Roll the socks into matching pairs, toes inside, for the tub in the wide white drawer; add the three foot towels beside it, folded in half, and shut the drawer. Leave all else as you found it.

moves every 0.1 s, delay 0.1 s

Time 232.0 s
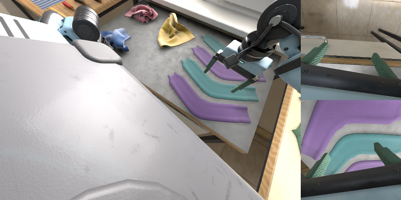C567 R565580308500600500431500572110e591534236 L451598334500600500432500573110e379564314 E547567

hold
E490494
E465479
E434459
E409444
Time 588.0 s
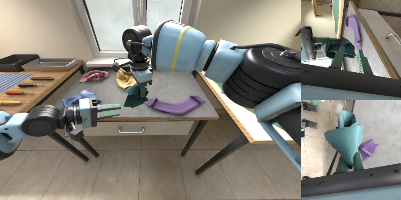C543 R489570337500600500456500590011e553522294 L466573320582532547462592505031e360549247 E500543

L499501499516504510500
L499501499515504510500
L498502499515504510500
L498502499515504509500
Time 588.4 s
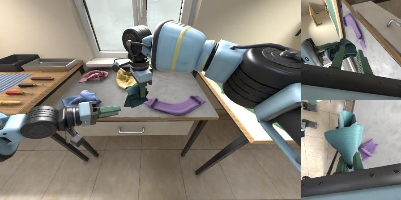C543 R489570337500600500456500590011e553522294 L465573319580533549450583526031e360549247 E500543

L499502499515504509500
L499502499515505510500
L498502499515505510500
L498502499515504510500
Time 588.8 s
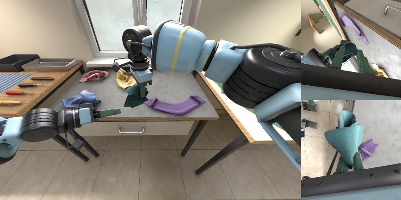C543 R489570337500600500456500590011e553522294 L465574319579533552441566547031e360549246 E500543

L498503499515504510500
L498503500515504510500
L498504499515504510500
L498504499515504510500
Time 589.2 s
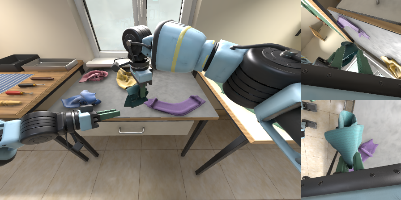C543 R489570337500600500456500590011e553522294 L464575319577533555436543564031e359550245 E500543

L498503499515504511500e499498499
L498504499515504511500
L498504499514504510500
L497504499514504510500
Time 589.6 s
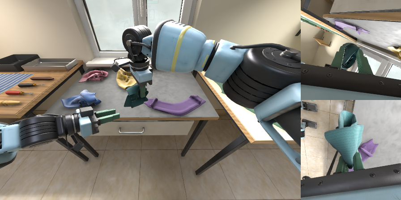C543 R489570337500600500456500590011e553522294 L463577318575533558436513575031e359550243 E500543

L497504499515504511500
L498504499515504511500
L498504499514504511500
L498505499514505511500
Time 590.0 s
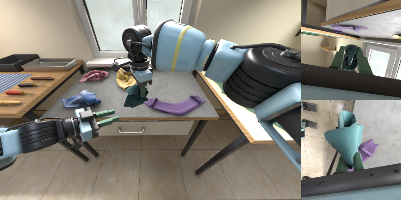C543 R489570337500600500456500590011e553522294 L462579318573532561441485579031e358551242 E500543

L498505499514505511500
L497505499514504511500
L497505498514504511500
L497505498514504511500
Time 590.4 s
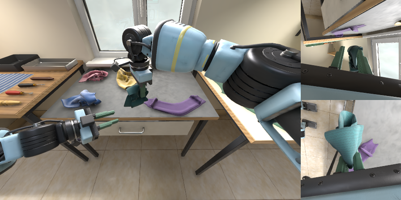C543 R489570337500600500456500590011e553522294 L461581318572531562449462577031e358551241 E500543

L497505498514504511500
L497505499514504512500
L497505499514504512500
L498505498514505511500
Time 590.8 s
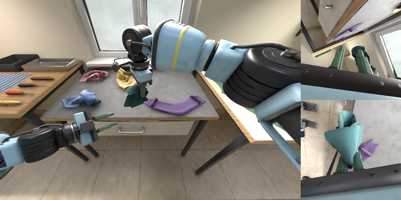C543 R489570337500600500456500590011e553522294 L459583317570531564463438569031e358552240 E500543

L498505498514505511500
L497505498513504512500
L497505498513504512500
L498506498513504511503
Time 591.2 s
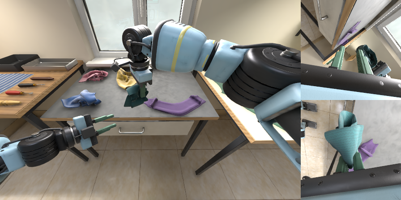C543 R489570337500600500456500590011e553522294 L458585316569530566481420556031e358553239 E500543

L499514498510501509500
L501522498506498507500
L503525498504497506500e505514505
L503525499504497505503e506514506
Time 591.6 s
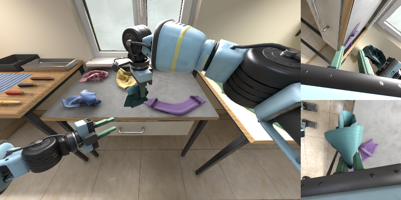C543 R489570337500600500456500590011e553522294 L458591315566530569494410544034e358556238 E500543

L503525499504497505500
L503526498504496506500
L503525498504496506500
L503525498504497506504
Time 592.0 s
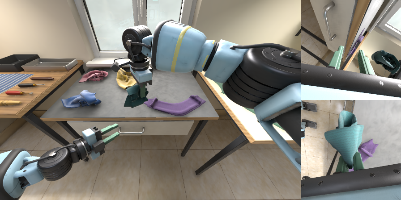C543 R489570337500600500456500590011e553522294 L459604315559531575501407537037e362566241 E500543

L502525498504497506500
L502525498504497505500
L503525498505497505500
L503524498505496506504
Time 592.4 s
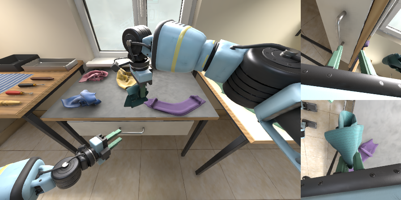C543 R489570337500600500456500590011e553522294 L460614314554531579507406532041e364572241 E500543

L502520499503497505500
L502515499502498503500e506508503
L501513499502498503500
L501511500502498503500
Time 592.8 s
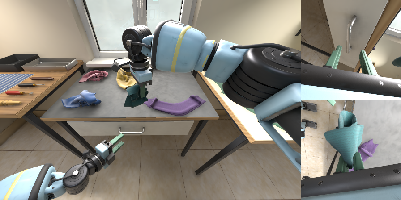C543 R489570337500600500456500590011e553522294 L461623314548530583512405527045e368579242 E500543

L501507500
hold
hold
hold
L501500502499500499500
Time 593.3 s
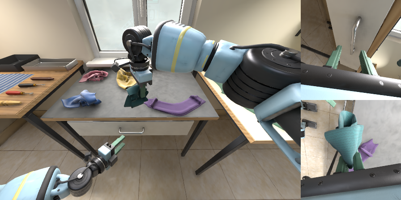C543 R489570337500600500456500590011e553522294 L461626314546530584514404526045e370581242 E500543

L502500504499499498500
L503501505499499497496
L504501504498499497500
L504501504498499497500
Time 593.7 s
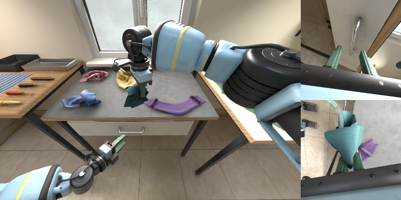C543 R489570337500600500456500590011e553522294 L462626315546529584511404528041e371582243 E500543

L503500505499499497500
L503501504498499497500
L503501504498499498500
L503500505499499498500
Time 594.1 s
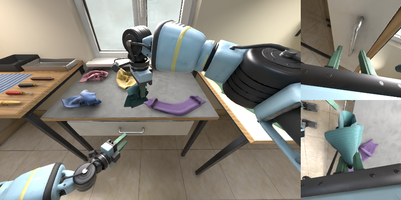C543 R489570337500600500456500590011e553522294 L464627317546530584506405531041e372583244 E500543

L503500505499499498500
L503501505499499498500
L503501505499500498500
L503502504499500499500
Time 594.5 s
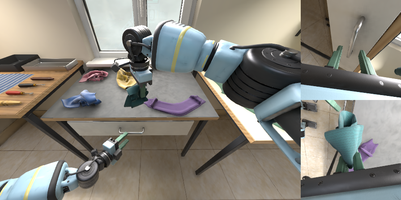C543 R489570337500600500456500590011e553522294 L465627320546530584502405532041e374584245 E500543

L503501504499499499500
L503501505499499498497
L503501505
L503501505
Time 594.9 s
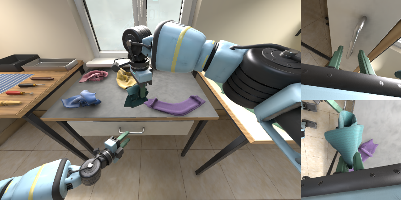C543 R489570337500600500456500590011e553522294 L467628322546530584500406533038e375586247 E500543

L503501505
L502502505
L502502504
L503502504
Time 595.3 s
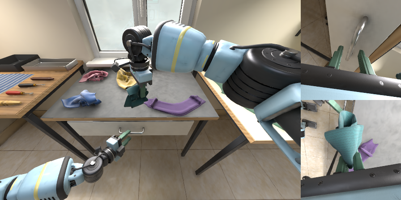C543 R489570337500600500456500590011e553522294 L468628324546530584500406533038e376586248 E500543

L503502505
L502502505
L502502505
L502501503
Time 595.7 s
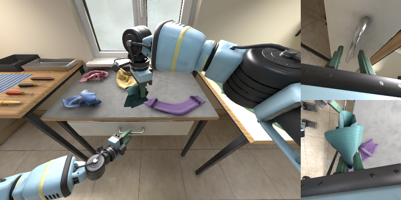C543 R489570337500600500456500590011e553522294 L469629326546530584500406533038e378587249 E500543

hold
hold
L500501500500500500487
hold
L500500500
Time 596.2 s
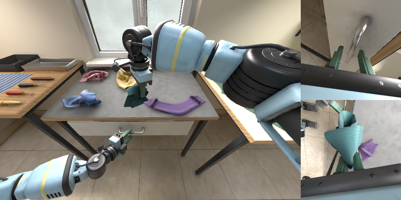C543 R489570337500600500456500590011e553522294 L469629326546530584500406533031e379587249 E500543

hold
L500500500500500500475
L500500500
hold
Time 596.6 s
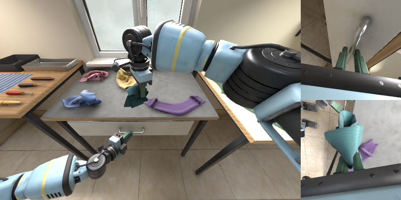C543 R489570337500600500456500590011e553522294 L469629326546529584500406533012e379587249 E500543

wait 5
L500501499
L500501497
L500501496
L500501494
L500501491
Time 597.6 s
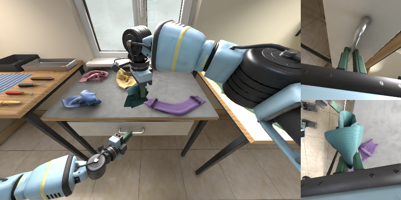C543 R489570337500600500456500590011e553522294 L469629326546529584500406533012e379588249 E500543

L500501489e497498498
L499501487
L499500486
L499500483
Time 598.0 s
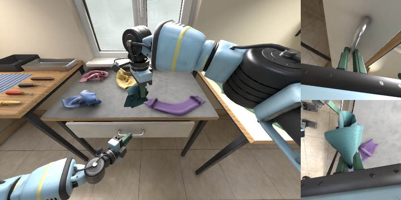C543 R489570337500600500456500590011e553522294 L469629321546529584500406533012e377587247 E500543

L499500481
L499500480
L499500480
L499500480
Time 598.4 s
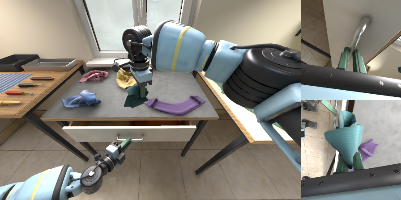C543 R489570337500600500456500590011e553522294 L469629315546529584500406533012e376588244 E500543

L499500481
L499499481e495498494
L498499480
L498499481
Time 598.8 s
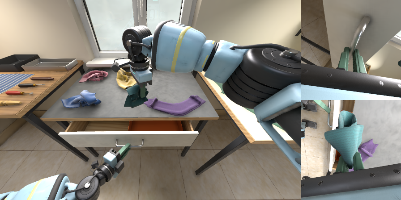C543 R489570337500600500456500590011e553522294 L469629306546529584500406533012e374588240 E500543

L498499481
L498499481
L498499480
L498498480
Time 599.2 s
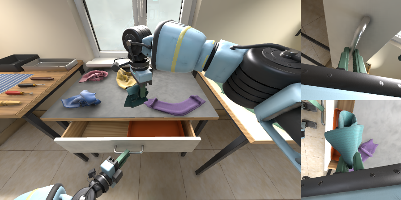C543 R489570337500600500456500590011e553522294 L469629298546530584500406533012e373589235 E500543

L498498481
L498498481
L498498481e497498493
L498498480e497498494
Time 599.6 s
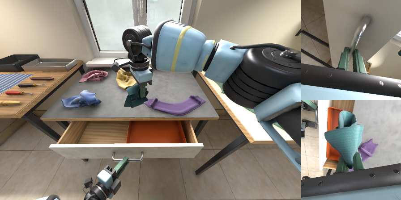C543 R489570337500600500456500590011e553522294 L470629291546530584500406534012e372589232 E500543

L497498481
L497498481
L497497481
L497497481
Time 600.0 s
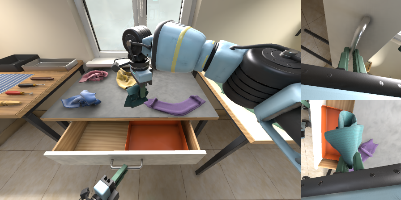C543 R489570337500600500456500590011e552522294 L470630282546530584500406534012e371590228 E500543

L497497481
L497497483
L497497486
L497497489
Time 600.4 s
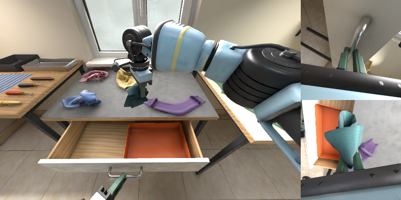C543 R489570337500600500456500590011e552522294 L470630274546530583500406534012e371590225 E500543

L497497491
L497497494
hold
hold
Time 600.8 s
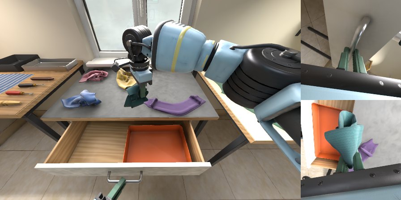C543 R489570337500600500456500590011e552522294 L470630271546530583501406534012e371591223 E500543

hold
L497497498
L498498496
L498499494
L499500493
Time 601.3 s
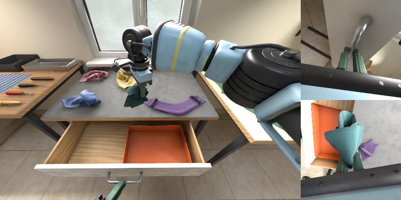C543 R489570337500600500456500590011e553522294 L470630271546530583501406534012e371591223 E500543

L499500493
L499501493e501501500
L500501493
L500501493
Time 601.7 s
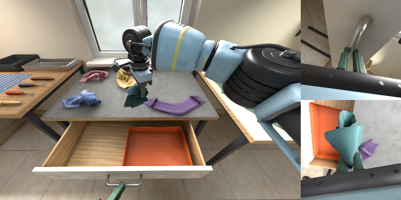C543 R489570337500600500456500590011e553522294 L470630268546530584500406533012e371591223 E500543

L500501493
L500501493
L500501493
L500501493
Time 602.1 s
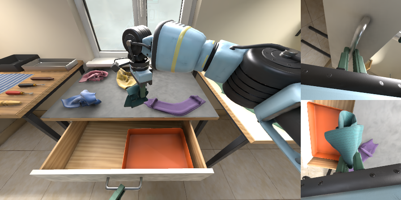C543 R489570337500600500456500590011e553522294 L470630266546530584500406533012e371591222 E500543

L500501493
L500501493
L500501492
L500501492
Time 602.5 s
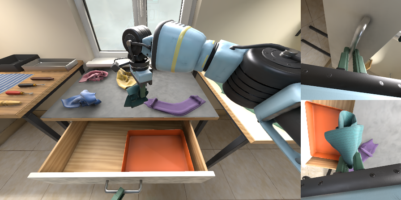C543 R489570337500600500456500590011e553522294 L470630264546529584501406533012e371592220 E500543

L500501492
L500501493
L500501493
L500501493
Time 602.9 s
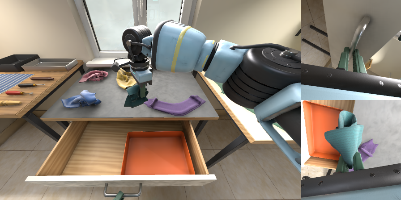C543 R489570337500600500456500590011e553522294 L470630261546529584501406533012e371592219 E500543

L500501493
L500501493
L500501492
L500501492
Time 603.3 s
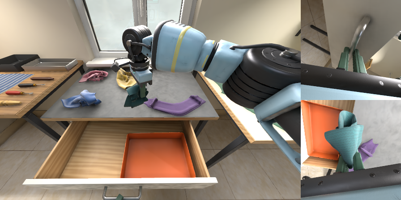C543 R489570337500600500456500590011e553522294 L470630258546529584501406533012e372592217 E500543

L500501493
L500501493
L500501493
L500501492
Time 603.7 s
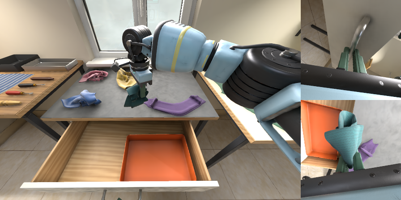C543 R489570337500600500456500590011e553522294 L470630256546529584501406533012e372592216 E500543

L500501492
L500501493
L500501493
L500502492
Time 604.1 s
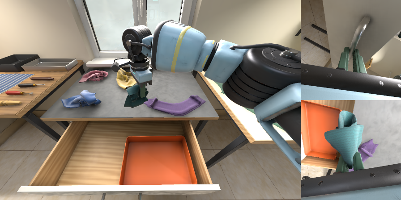C543 R489570337500600500456500590011e553522294 L470630253546529584501406533012e372592215 E500543

L500502492499500499500
L500502493e501501500
L500502493e501501501
L500502493
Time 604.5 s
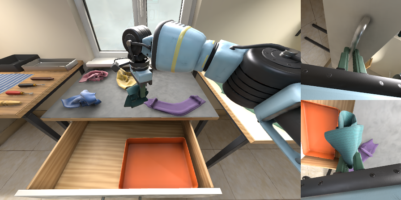C543 R489570337500600500456500590011e553522294 L470630251546529584500405533012e372593214 E500543

L500502493
hold
L500502497499500500500
hold
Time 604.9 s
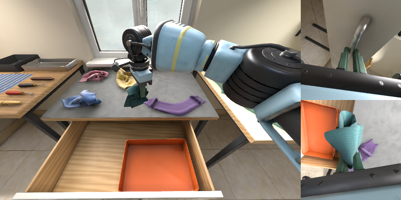C543 R489570337500600500456500590011e553522294 L470630249546529584500405533012e372593214 E500543

hold
L500500500500500500500
hold
hold
hold
L500500500500500500518
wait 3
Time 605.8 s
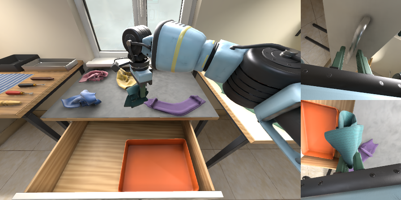C543 R489570337500600500456500590011e553522294 L470630249546529584500405533030e372593213 E500543

L500500500500500500510
hold
L499499499
R500500497500499500500 L494497488499500500500
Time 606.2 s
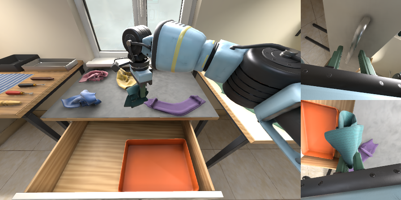C543 R489570337500600500456500590011e553522294 L470630249546529584500405533040e372593213 E500543

R500500493500497501500 L489494477
R500500488500494501500 L487493479501502501500
R500501483500493501500 L487494489504505504500
R500502481500492501500 L487496495506507506500
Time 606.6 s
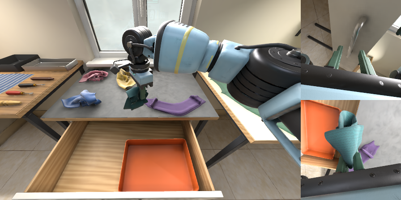C543 R489570333499600501450499587011e555522294 L465628242547529583503405532040e369589210 E500543

R500502480500490501500 L486497497508509507500
R501503479500490501500 L485498498508510507500
R500504479500490501500 L484499498507509507500
R500504481500490502500 L483499498508509508500
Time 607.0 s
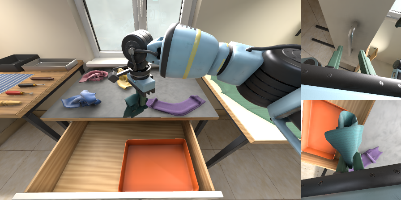C543 R489571324497600501439497579011e561522294 L459626240555526579517403520040e362579211 E500543

R500504482500490502500 L482499499508510508500
R500505482500490501500 L482499500507510507500
R500506483500490501500 L482499500507509507500
R500506484500490501500 L482499500508509508500
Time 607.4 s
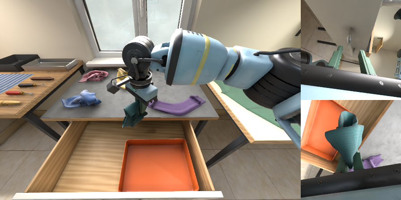C543 R489573316495600501428495570011e566524295 L451626240564525573530405506040e357567212 E500543

R501506485500490501500 L483499501508509508500
R500506486500490502500 L483499501508510507500
R500507487500490502500 L483499500508510507500
R500507489500490501500 L483499501507509508500
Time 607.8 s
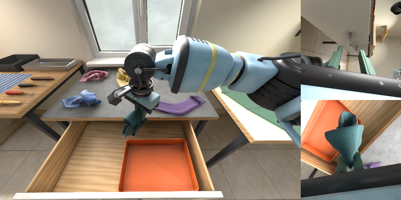C543 R489576309492600501418493557011e570526295 L443625240572524565542410487040e353554212 E500543

R500507490500490501500 L484498501507509508500
R500507491501490502500 L485496502509508506500
R500508493501491503500 L485494502511507505500
R500509494501492505500 L484491502512506505500
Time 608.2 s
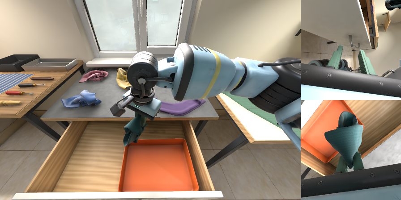C543 R489580305489599500411490545011e572529295 L436623241577523559548418470040e352546212 E500543

R499510494502492506500 L483488503512506505500
R499511494503492506500 L484486505512506505500
R499513494502493507500e514508498 L484484505511506506500
R499515495502493507500e514510498 L483482505511506505500
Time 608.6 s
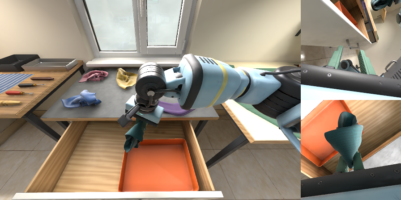C543 R489584303481598502409481536011e576533295 L430618242580520556551427454040e352539211 E500543

R499516495502493507500 L484481505512506505500
R498517495502493507500 L486482505512506505500e502478492
R499518495503493507500 L487481505512506505500
R499519496503493507500 L488482505512506505500
